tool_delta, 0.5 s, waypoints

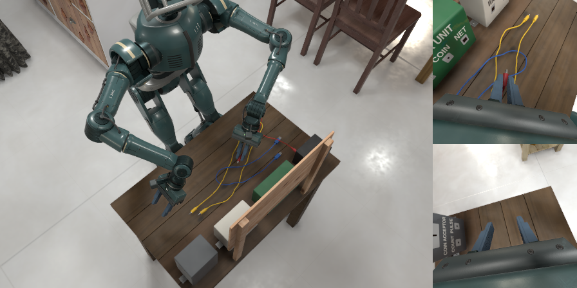R -199 1317 492, -45 81 -38, -65 0 76, 50. L 100 1372 728, -25 81 -53, -90 1 44, 10. Base. Camera 2246, 0 87 50, 100 0 0

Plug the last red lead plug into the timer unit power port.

R500500500 L481457486540500445490 B500500500
